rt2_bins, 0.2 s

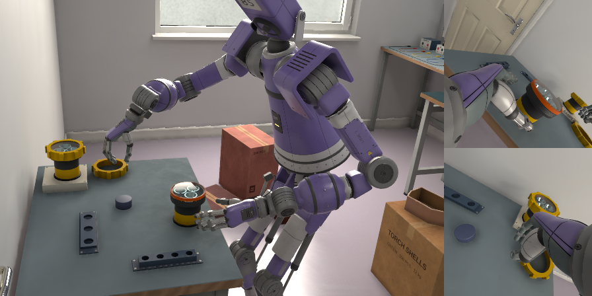R 521 -198 97, -4 15 -99, 98 -20 -7, 25, tips 15 27 124, 21 67 125, 4 67 125, -13 68 122. L 349 149 62, 55 -79 -28, -82 -57 0, 96, tips 15 12 123, 21 -104 125, 4 -107 125, -12 -107 122. Base. Camera 880 1245 794, -42 -82 -40, -90 43 6

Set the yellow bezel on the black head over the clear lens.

0 141 92 121 131 124 99 187 128 128 128 128 128 128 128 128 128 128 128 128 128 128 128 128 128 128 1 128 128 128 128 128 128 128 128 128 128 128 128 128 128 128
